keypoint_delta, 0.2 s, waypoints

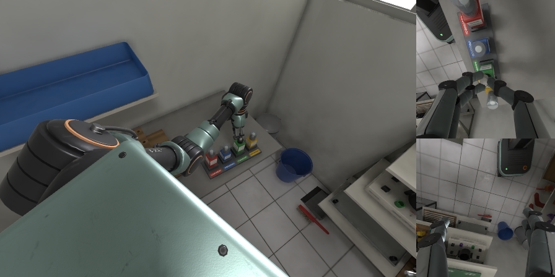R 515 507 -83, 0 100 0, -77 0 64, 126, tips 0 -75 146, 12 74 147, -12 74 147. L 131 675 497, 6 100 -5, -22 6 97, 3, tips 0 11 145, 12 -11 147, -12 -7 146. Base. Head 40 55. Camera 875, 0 82 57, 100 0 0

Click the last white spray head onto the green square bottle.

R500500500i500500500m500500500 L532506510492500497489501506t500494497i500508497m500503499 B500500500 E499500
